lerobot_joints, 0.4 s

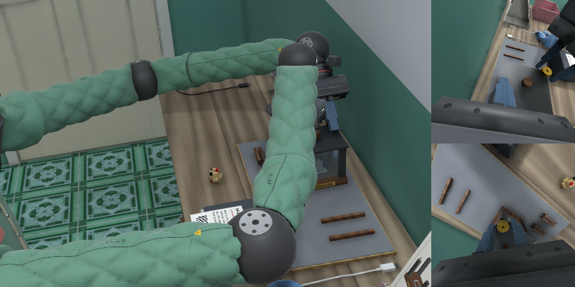R joints 92 8 -83 81 -89 98 -157, 800 188 921, 0 0 -100, -77 64 0, 34. L joints 71 48 -58 84 -64 76 -56, 899 250 917, 5 -77 -64, -100 -6 0, 0. Torso joints 491. Camera 518 -1003 1732, 6 84 -54, 99 -14 -9
{"right_j1.pos": 92.4, "right_j2.pos": 7.6, "right_j3.pos": -82.6, "right_j4.pos": 80.7, "right_j5.pos": -89.4, "right_j6.pos": 97.7, "right_j7.pos": -156.9, "right_grip.pos": 31, "left_j1.pos": 71.1, "left_j2.pos": 47.6, "left_j3.pos": -57.9, "left_j4.pos": 83.8, "left_j5.pos": -64.4, "left_j6.pos": 76.0, "left_j7.pos": -55.6, "left_grip.pos": 0, "t1.pos": 491.4}

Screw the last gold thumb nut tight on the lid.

{"right_j1.pos": 92.4, "right_j2.pos": 7.6, "right_j3.pos": -82.6, "right_j4.pos": 80.6, "right_j5.pos": -89.4, "right_j6.pos": 97.8, "right_j7.pos": -157.1, "right_grip.pos": 16, "left_j1.pos": 71.0, "left_j2.pos": 47.6, "left_j3.pos": -58.0, "left_j4.pos": 83.8, "left_j5.pos": -64.5, "left_j6.pos": 76.0, "left_j7.pos": -55.6, "left_grip.pos": 0, "t1.pos": 491.2}
